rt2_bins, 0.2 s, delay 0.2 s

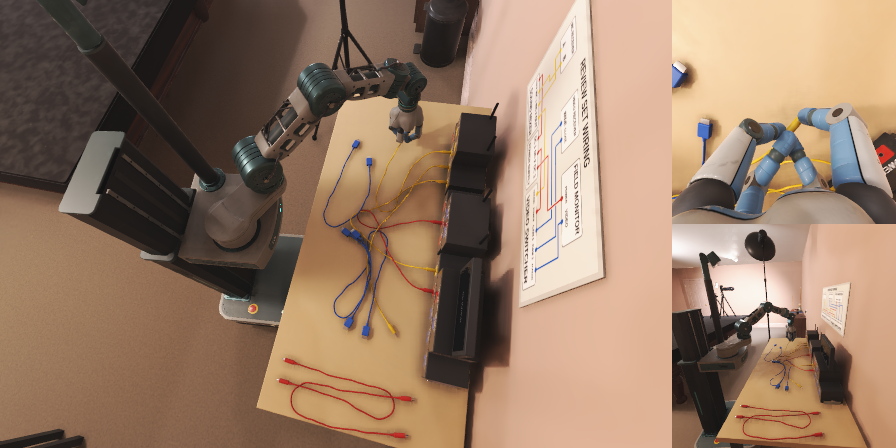R 564 406 54, 1 -2 -100, 94 -34 2, 2, tips 0 -9 158, 38 0 158, 0 12 157, 8 0 142. Base. Camera 506 -336 1064, -13 36 -92, 99 11 -10

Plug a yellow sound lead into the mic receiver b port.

0 138 121 138 135 107 85 255 128 128 128 128 128 128 128 128 128 128 128 128 128 128 128
